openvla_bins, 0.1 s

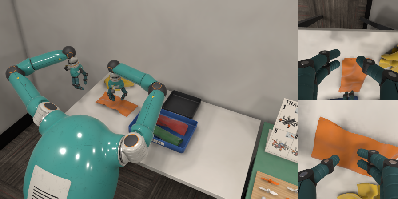R -187 -10 1707, 1 72 70, -99 -8 10, 33, tips 0 -25 146, 12 25 147, -12 25 147. L -401 -89 1733, 17 73 67, 43 -66 61, 30, tips 0 24 146, 12 -23 147, -12 -23 147. Base. Camera 1163, 5 -77 -64

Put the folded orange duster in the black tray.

127 127 130 126 134 138 66 128 128 128 128 128 128 128 128 128 125 125 129 126 128 130 60 128 128 128 128 128 128 128 128 128 128 128 128
